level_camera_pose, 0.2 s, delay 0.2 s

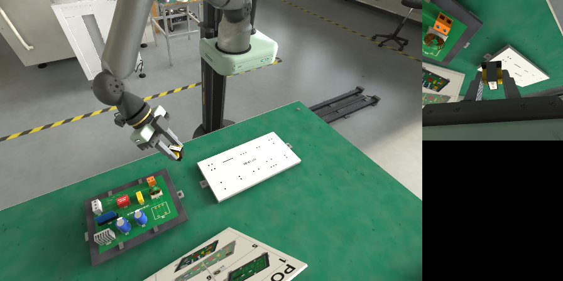R -94 459 352, 55 82 -15, 26 0 96, 32. Camera 578, 1 76 65, 100 -2 0
R476615338555582485526500596032

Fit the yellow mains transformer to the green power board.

R475615334548582469555500584000
